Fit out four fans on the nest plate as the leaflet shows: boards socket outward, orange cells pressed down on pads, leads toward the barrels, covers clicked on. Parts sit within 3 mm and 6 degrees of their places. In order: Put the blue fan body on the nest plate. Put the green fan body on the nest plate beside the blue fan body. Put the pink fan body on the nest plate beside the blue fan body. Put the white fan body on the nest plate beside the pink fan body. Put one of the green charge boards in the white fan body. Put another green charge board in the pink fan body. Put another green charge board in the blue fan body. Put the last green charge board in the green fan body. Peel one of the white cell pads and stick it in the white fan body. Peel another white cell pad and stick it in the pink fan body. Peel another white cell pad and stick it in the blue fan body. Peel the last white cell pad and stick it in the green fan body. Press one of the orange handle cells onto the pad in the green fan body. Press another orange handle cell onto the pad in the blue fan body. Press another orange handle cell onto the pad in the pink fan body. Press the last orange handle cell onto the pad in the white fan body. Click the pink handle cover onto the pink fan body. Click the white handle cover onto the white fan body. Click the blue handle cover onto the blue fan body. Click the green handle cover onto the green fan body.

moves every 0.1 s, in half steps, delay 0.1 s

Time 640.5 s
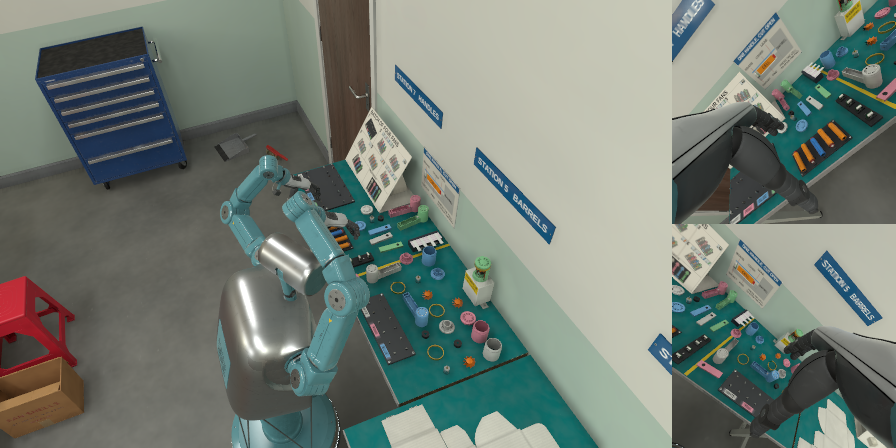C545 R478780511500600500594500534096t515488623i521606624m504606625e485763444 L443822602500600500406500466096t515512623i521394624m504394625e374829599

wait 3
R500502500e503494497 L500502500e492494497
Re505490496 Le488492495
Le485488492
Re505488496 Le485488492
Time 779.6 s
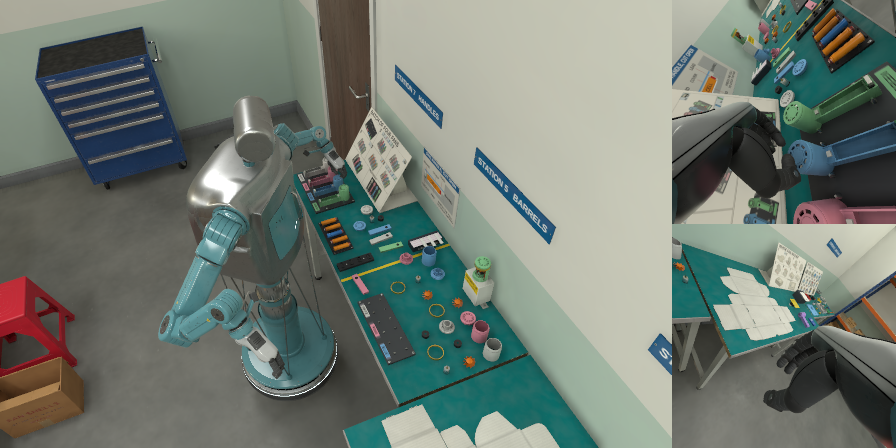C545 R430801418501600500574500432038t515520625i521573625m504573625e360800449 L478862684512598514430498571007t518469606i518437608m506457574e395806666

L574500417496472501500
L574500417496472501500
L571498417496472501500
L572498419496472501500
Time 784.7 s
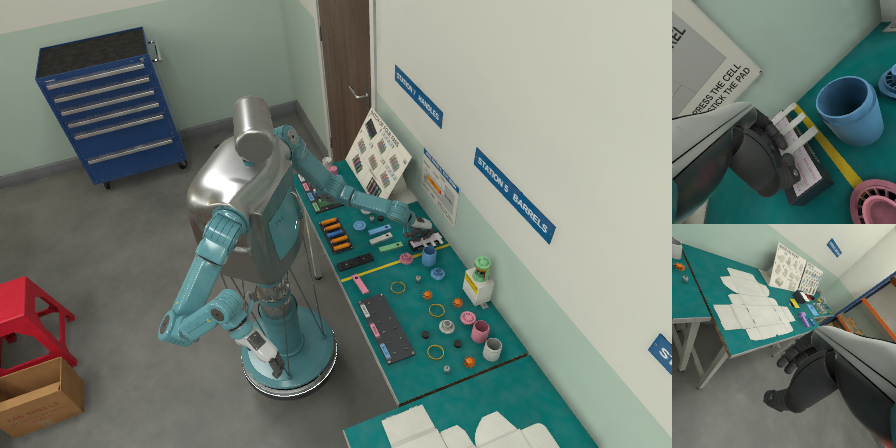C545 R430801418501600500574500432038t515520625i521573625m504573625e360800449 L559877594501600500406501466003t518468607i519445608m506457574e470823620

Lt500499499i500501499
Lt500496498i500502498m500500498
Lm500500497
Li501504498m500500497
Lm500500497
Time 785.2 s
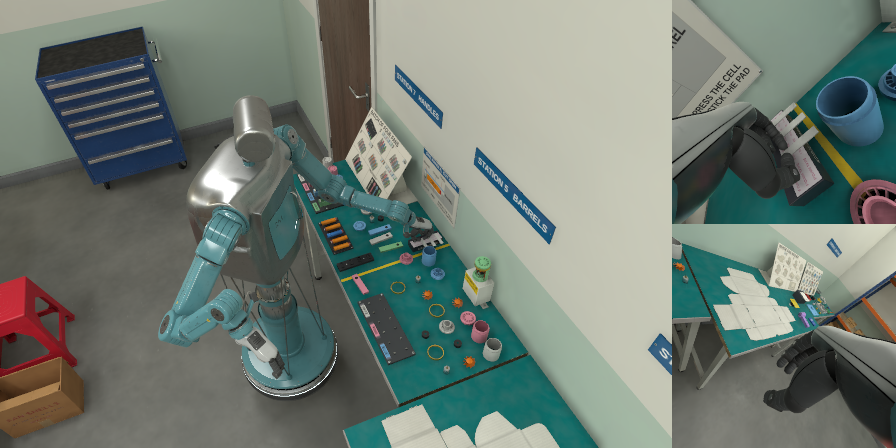C545 R430801418501600500574500432038t515520625i521573625m504573625e360800449 L559877594501600500406501467001t518467606i518444608m506457572e470823620

Lm500500497
Lm500500497
hold
L500500500m500500497
L500492500
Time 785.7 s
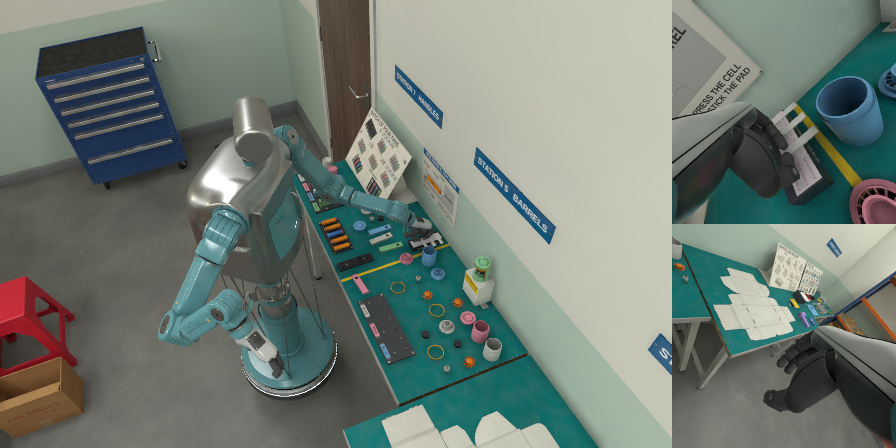C545 R430801418501600500574500432038t515520625i521573625m504573625e360800449 L559877594501600500406501466001t518466606i519444608m506457568e470823620

L500486500
L500480500m500499498
L498476501500502500500
L494464505501508502500
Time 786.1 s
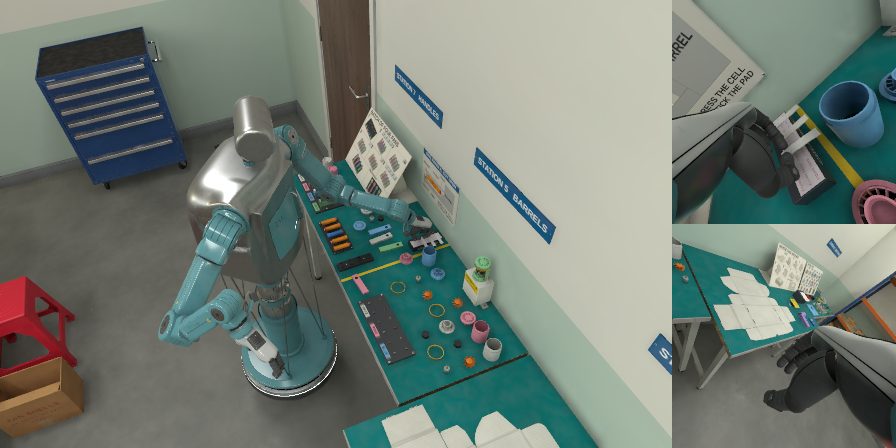C545 R430801418501600500574500432038t515520625i521573625m504573625e360800449 L559874594500600500406501467001t518466606i519444608m507456565e470823621

L485452516501516502500
L468450536503524500500
L449458554504530502500
L437470565507534502500
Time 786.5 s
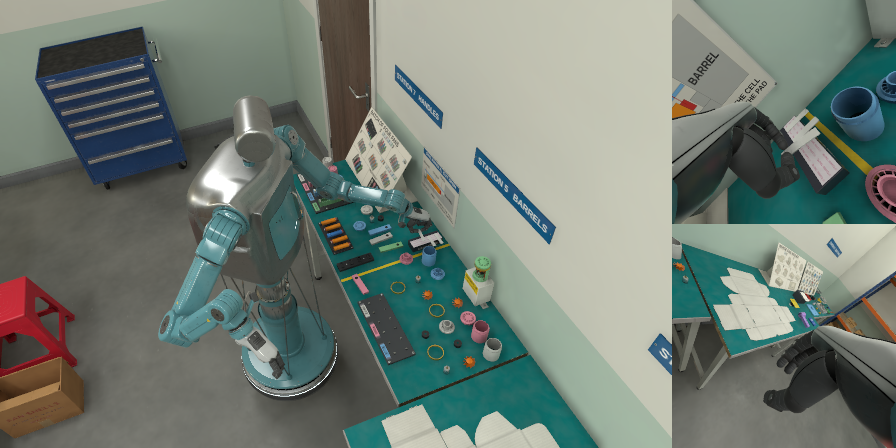C545 R430801418501600500574500432038t515520625i521573625m504573625e360800449 L555865597500600502403501477002t518466606i519444608m506456564e467824628

L431482570507534502500
L426492577504532502500
L425498578504532502500e431470613
L423500580506530500500
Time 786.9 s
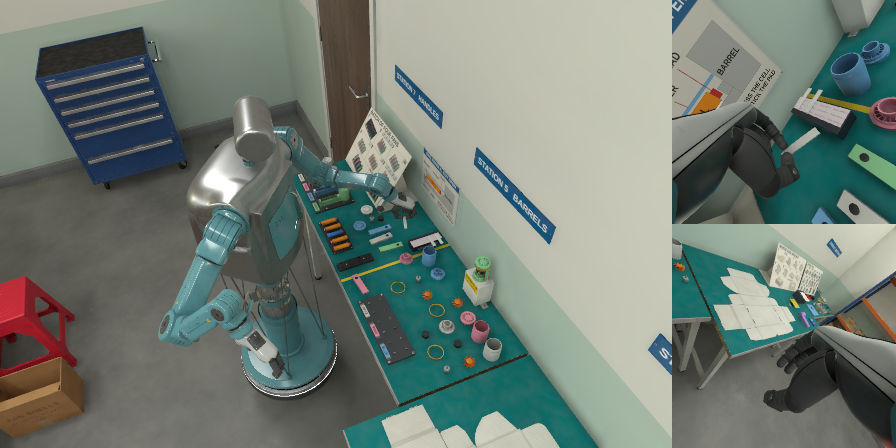C545 R430801418501600500574500432038t515520625i521573625m504573625e360800449 L540861612501600506400501501002t518466606i519444608m506456564e455824649

L423500580506530500500
L423500580503530500500
L425500578503528500500
L425502578504528499500
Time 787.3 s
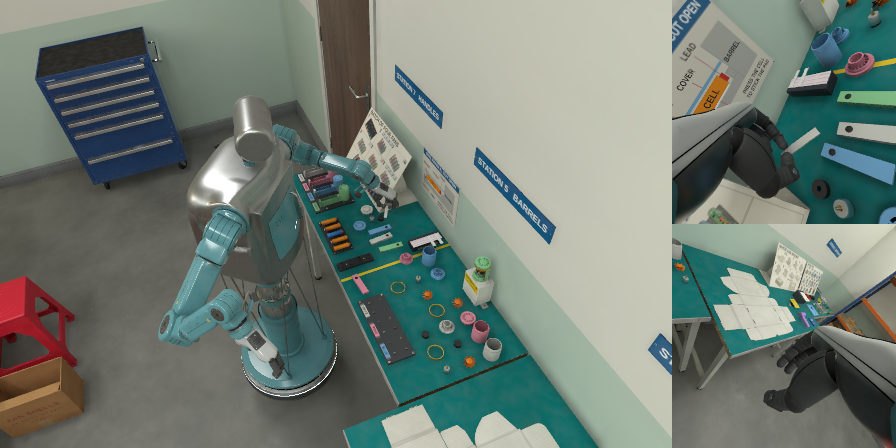C545 R430801418501600500574500432038t515520625i521573625m504573625e360800449 L522861631503600509403501526002t518466606i519444608m506456564e434808675

L424502577504530499500
L422502578506530500500
L422502578506530500500e433408539
L422502578504528499500e429422522
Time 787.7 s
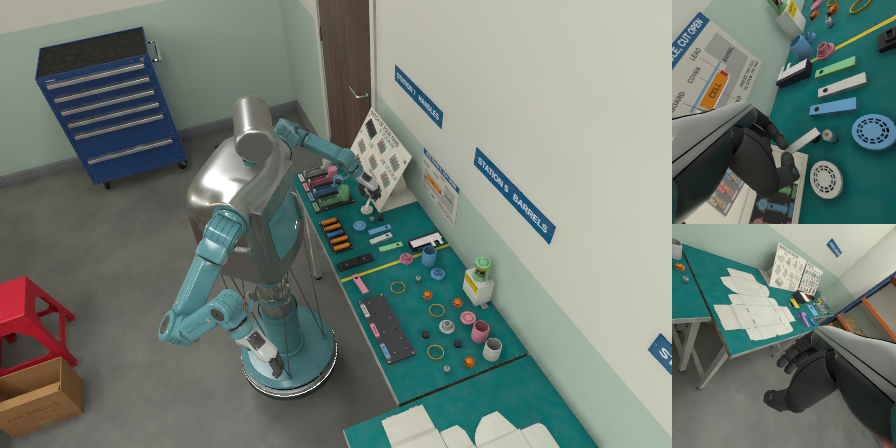C545 R430801418501600500574500432038t515520625i521573625m504573625e360800449 L508861645507599511410501544002t518466606i519444608m506456564e423793685

L425502578504528499500e427440508
L428502576504526499500e423474487
L431502573506526498500e417502471
L428502573506528498500e419524459
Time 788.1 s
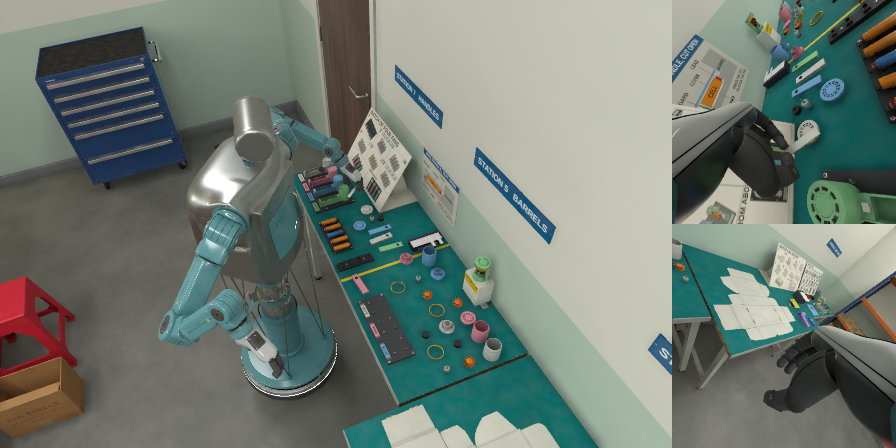C545 R430801418501600500574500432038t515520625i521573625m504573625e360800449 L490861664511599513423501563002t518466606i519444608m506456564e402782685

L425500575503530497500e427538449
L424500577503530497500e442548445
L424502577503532497500e461552449
L425508575503534497500e483552459
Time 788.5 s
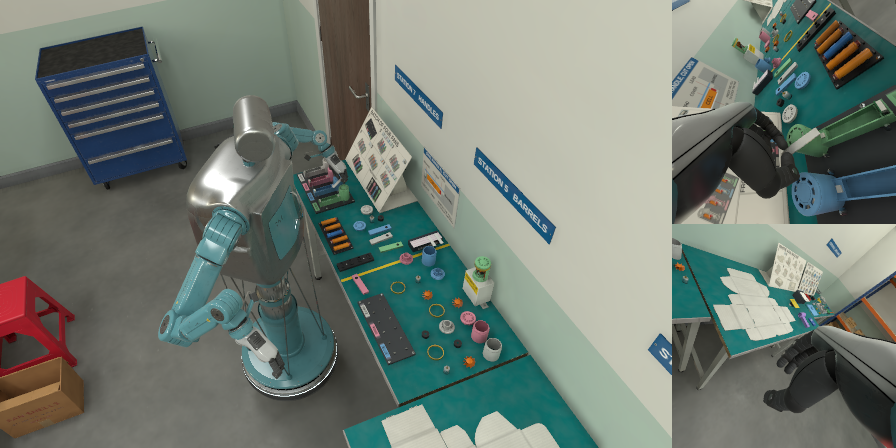C545 R430801418501600500574499432038t515520625i521573625m504573625e360800449 L476860678516598513435501576002t518466606i519444608m506456564e391788676

L428512573505536496500e502548472
L434522568503534497500e517542483
L442530558503528497500e526536493
L460538540503520500500e527524501
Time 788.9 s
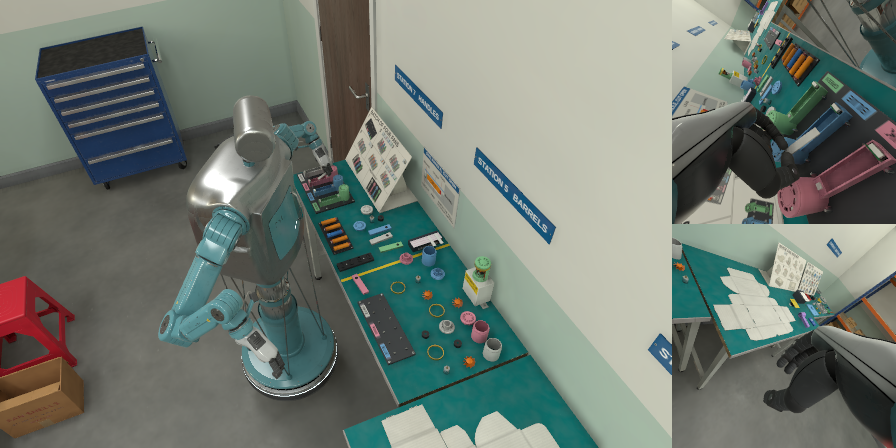C545 R430801418501600500574500432038t515520625i521573625m504573625e360800449 L461863693523597510456501590002t518466606i519444608m506456564e390798669

L480542520501514502500
L494528508
hold
hold
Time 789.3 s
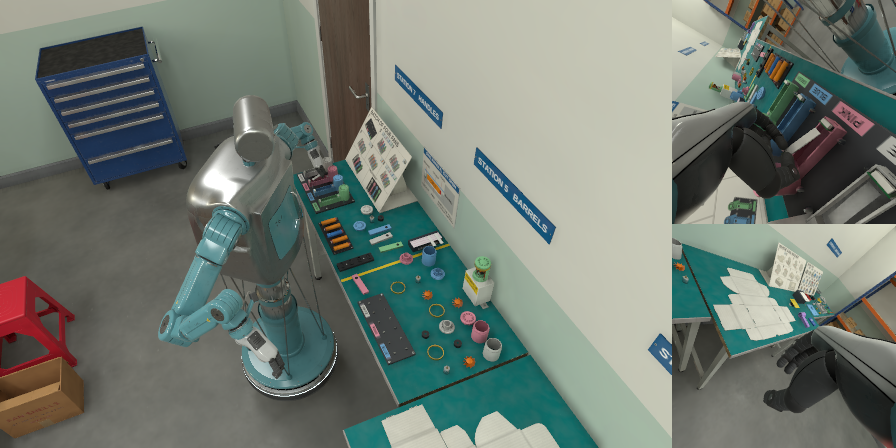C545 R430801418501600500574500432038t515520625i521573625m504573625e360800449 L455870699525597508466501594002t518466606i519444608m506456564e395802669

L500500500
L500502500501502502500
L502504499
L502506499500504500500
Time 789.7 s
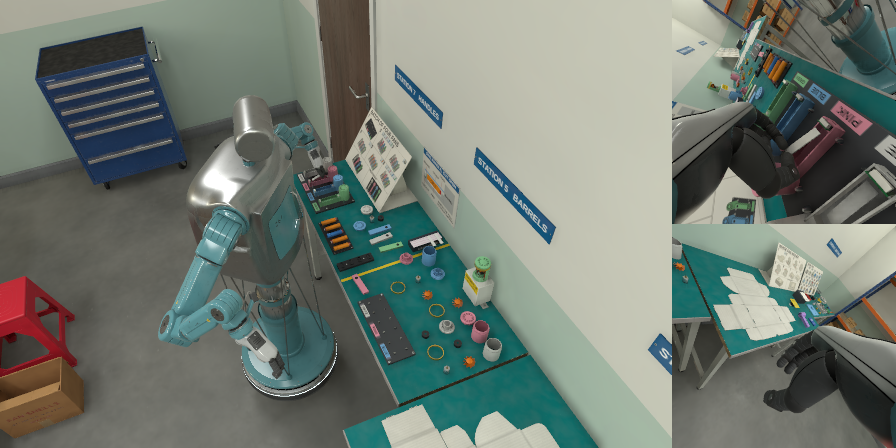C545 R430801418501600500574500432038t515520625i521573625m504573625e360800449 L455870699524597508466500594002t518466606i519444608m506456564e395802670

L502508499
L500510500
L500510500
L500510500
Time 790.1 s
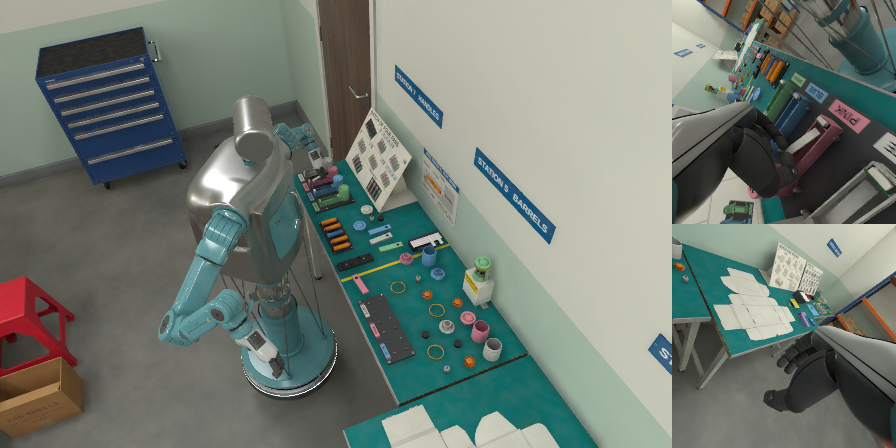C545 R430801418501600500574500432038t515520625i521573625m504573625e360800449 L455872699524597508468500595002t518466606i519444608m506456564e396803670

L500510500
L500510500
L500510500
L500508500
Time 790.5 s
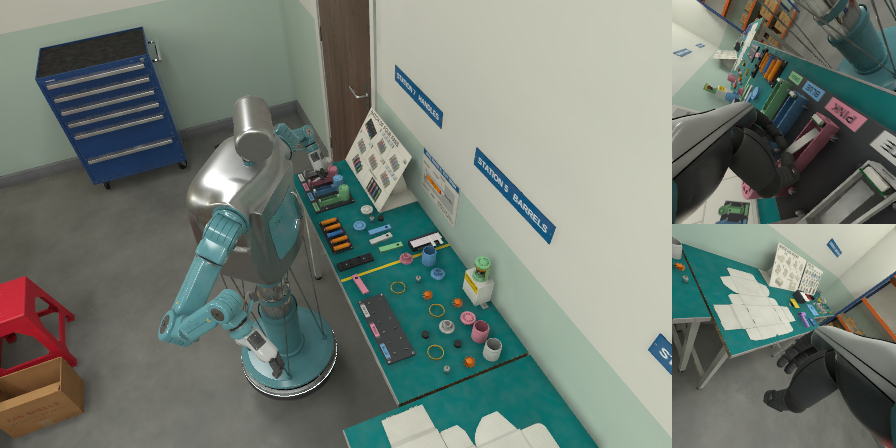C545 R430801418501600500574500432038t515520625i521573625m504573625e360800449 L455874698524597508468501595002t518466606i519444608m506456564e397804670

L500506500
hold
hold
Lt500499499i500504498
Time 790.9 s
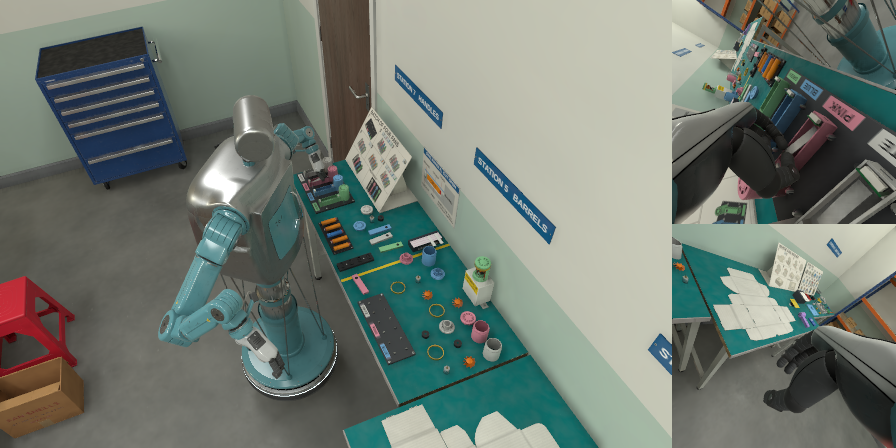C545 R430801418501600500574500432038t515520625i521573625m504573625e360800449 L455875698524597508468500595002t518466606i519444608m506456564e397804669

Li500501500
Lt500501500i500499500
Lt500502500i500498500
Lt500503500i500497500
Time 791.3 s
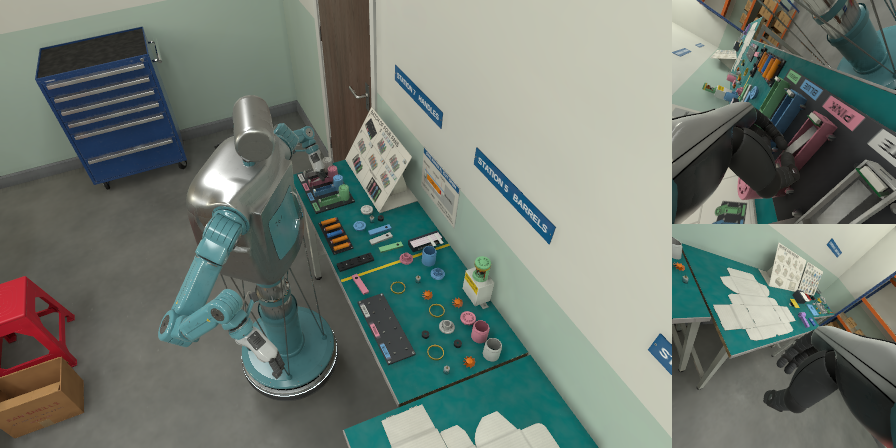C545 R430801418501600500574500432038t515520625i521573625m504573625e360800449 L455875699524597508468500595002t518467606i519444608m506456564e397804669

Lt500503500i500497500
Li500496500
Lt500499500
L501498502t500499500
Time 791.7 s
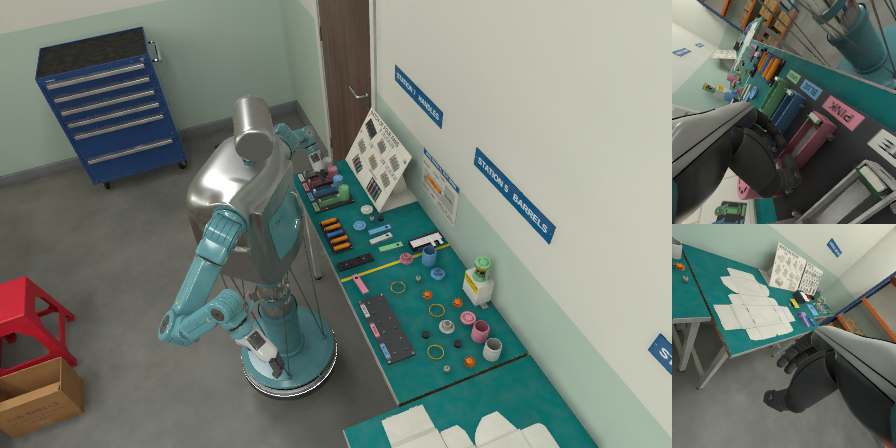C545 R430801418501600500574500432038t515520625i521573625m504573625e360800449 L455875699524597508468500595007t518470606i519440608m506456564e397804669

L500488500i500498501
L500478500i499498500m500500502
L500474500m500501505
L500474500i499500500m500501507
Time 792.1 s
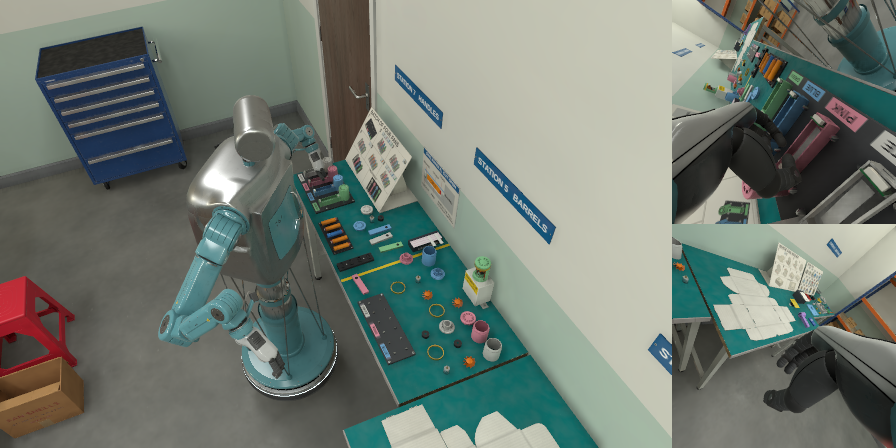C545 R430801418501600500574500432038t515520625i521573625m504573625e360800449 L455872699524597508468500595007t518469606i518437608m506456565e396803670

L500482500t500499500m500501507
Li500501500
hold
Lm500499502
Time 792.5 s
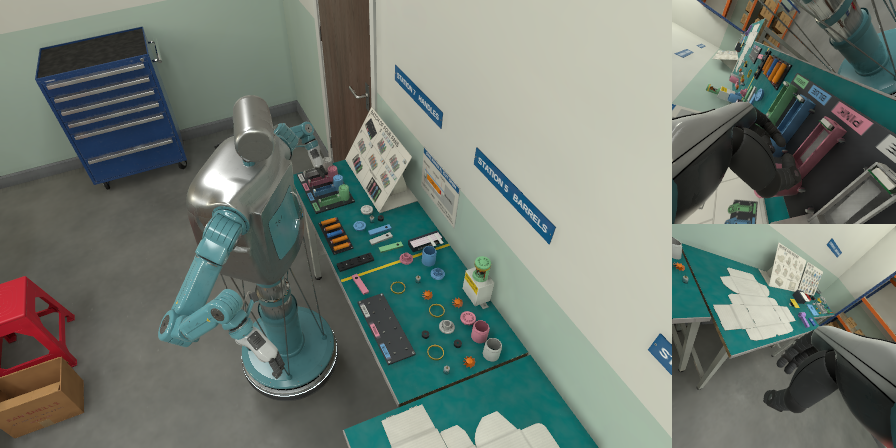C545 R430801418501600500574500432038t515520625i521573625m504573625e360800449 L455869699524597508468500595006t518468606i518438608m507457573e395802670

L503498497t500501500i500499499
L512484490500494500500
L523470478501488502500i500499500
L540468460500480503500
L555478447498472504500
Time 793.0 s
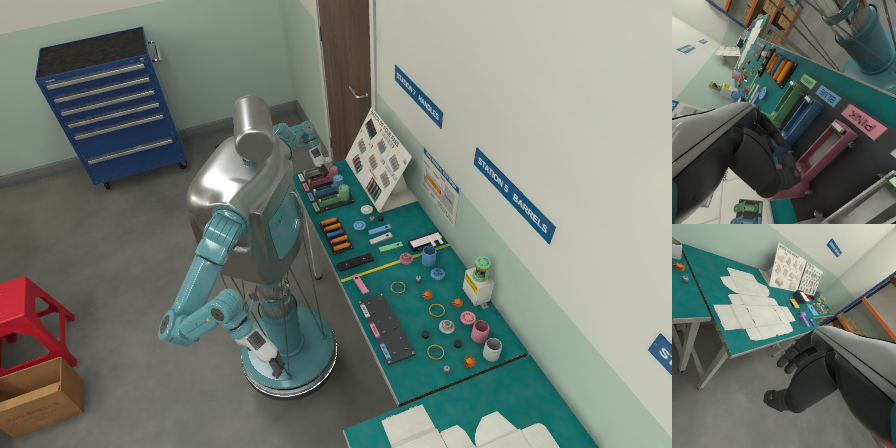C545 R430801418501600500574500432038t515520625i521573625m504573625e360800449 L459865695523597510462499593007t518469606i518437608m507456574e392802668

L568486435495468504500
L576492429495466504500
L581496425495466504500
L582498424497468503500
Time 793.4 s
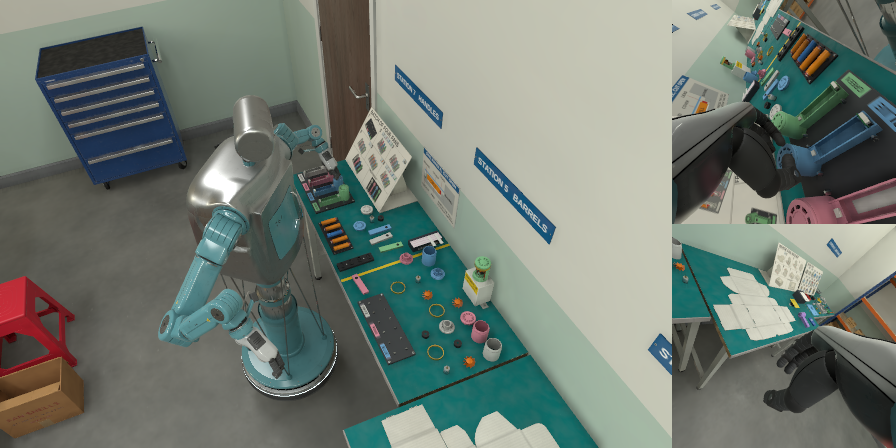C545 R430801418501600500574500432038t515520625i521573625m504573625e360800449 L471862684517598512444500583007t518469606i518437608m507456574e392805665

L582500424497470503500
L581500425496470501500
L581498425496470501500
L582498424494470502500
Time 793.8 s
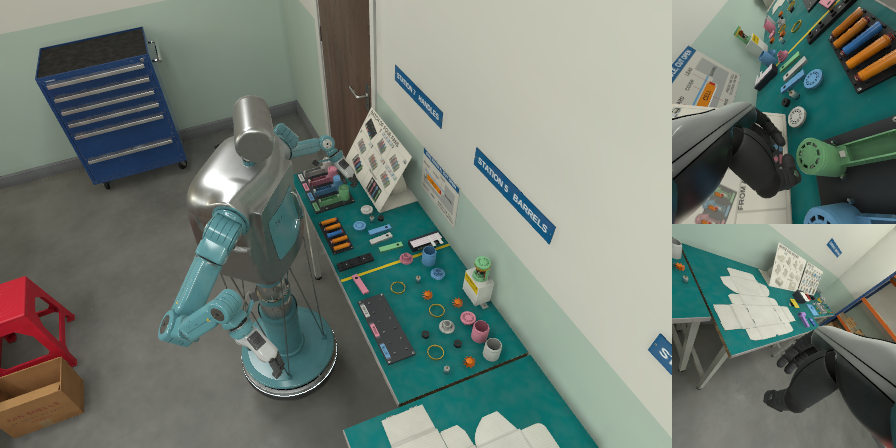C545 R430801418501600500574500432038t515520625i521573625m504573625e360800449 L491862666511598513425500566007t518469606i518437608m507456574e402814662

L582500424494468502500
L581500425496468501500e571554457
L581498425496470501500e576552447
L581498425496470501500e581546441
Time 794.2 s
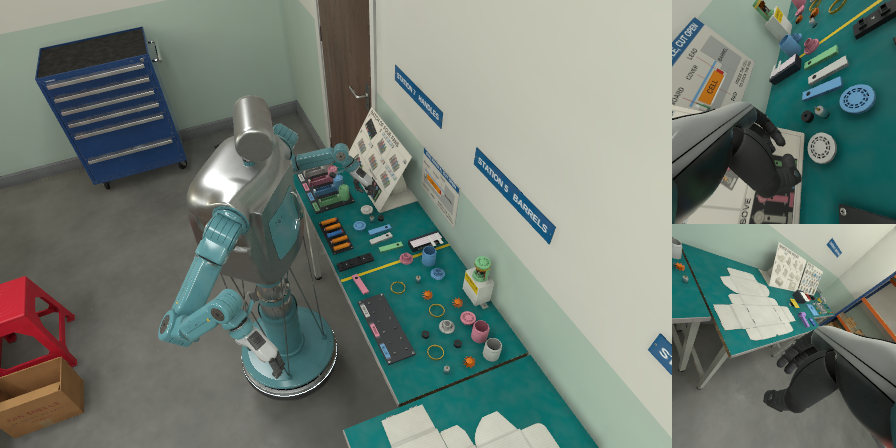C545 R430801418501600500574500432038t515520625i521573625m504573625e360800449 L509862649507599512412500547007t518469606i518437608m507456574e417825654

L581500425496470501500e581538435
L581500425496470501500e583532428
L581500425496470501500e582524424
L581500425496470501500e581516425
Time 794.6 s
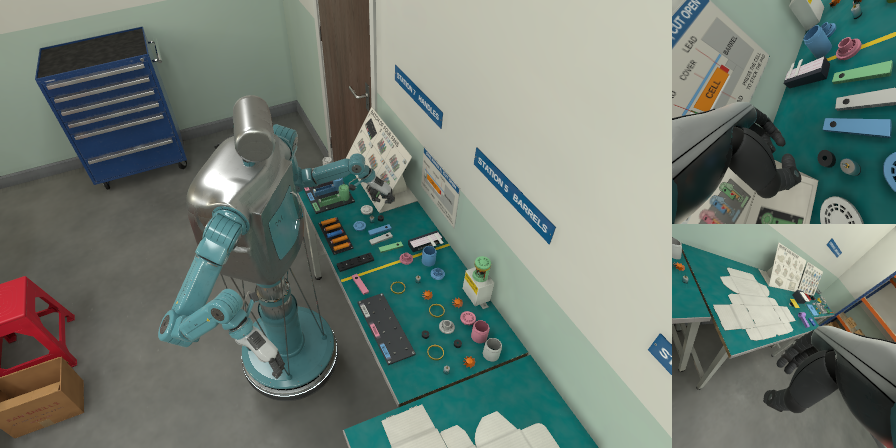C545 R430801418501600500574500432038t515520625i521573625m504573625e360800449 L524862635503599510404500529007t518469606i518437608m507456574e431831643

L581500425496470501500e578502443
L581500425494470500500e578492459
L579500426496470498500e578486462
L578502425496468498500e579480463
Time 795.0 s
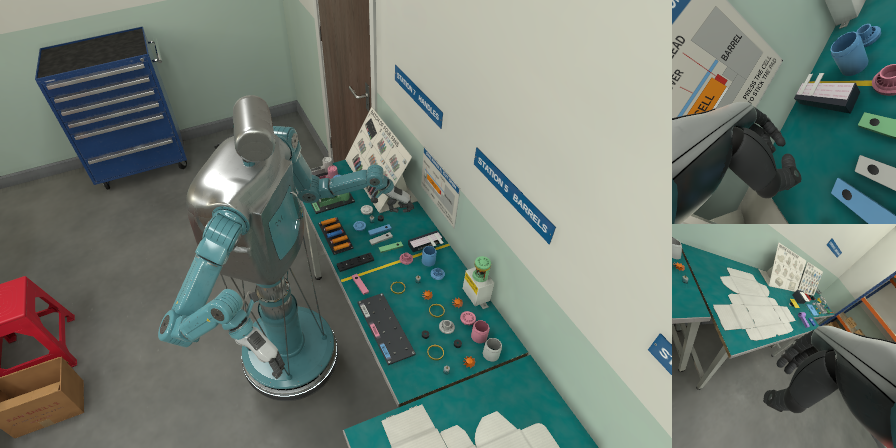C545 R430801418501600500574500432038t515520625i521573625m504573625e360800449 L541862619500600507400500507008t518469606i518437608m507456574e449832631

L575506427494466500500e580472467
L573512434493466498500e579464469
L565522441495468497500e572462470
L555530450496474498500e562462470
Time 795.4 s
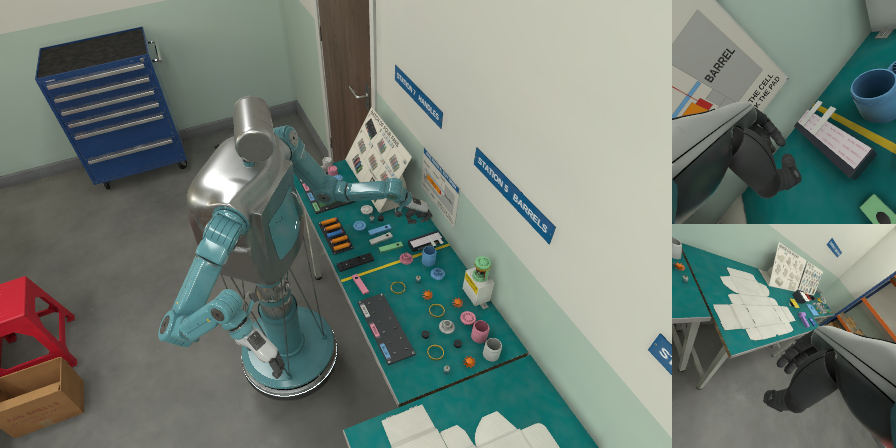C545 R430801418501600500574500432038t515520625i521573625m504573625e360800449 L558863604499600503402499482008t518469606i518437608m507456574e466826623

L535536467496480498500e541474480
L515532484496488498500e519486489
L505522496499494498500
hold
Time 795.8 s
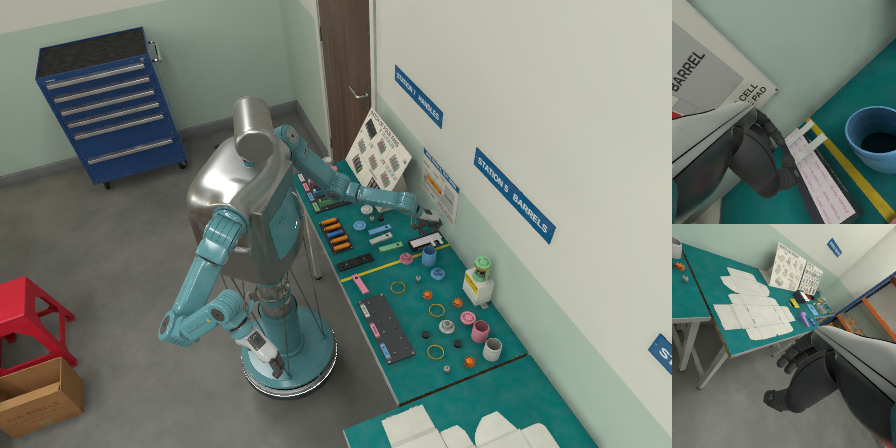C545 R430801418501600500574500432038t515520625i521573625m504573625e360800449 L566870596500600500406500467008t518469606i518437608m507456574e476819618

hold
hold
hold
L498504501
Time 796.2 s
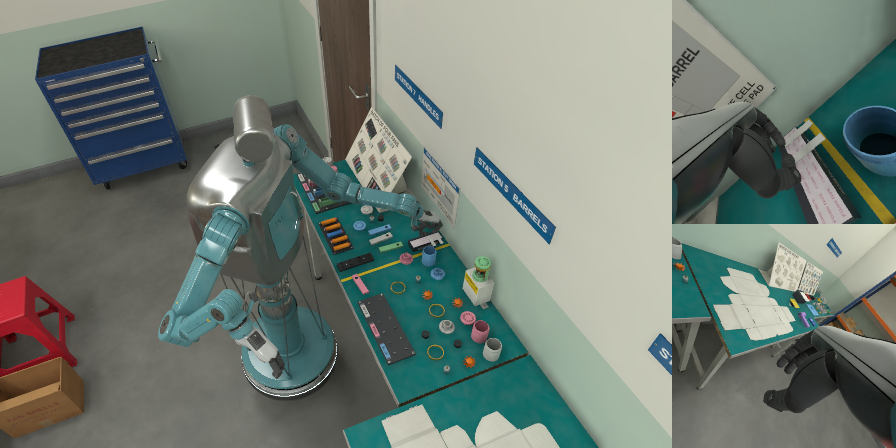C545 R430801418501600500574500432038t515520625i521573625m504573625e360800449 L566871596500600501406500466008t518469606i518437608m507456574e476819618

L498510501
L500512500
L500512500
L500512500
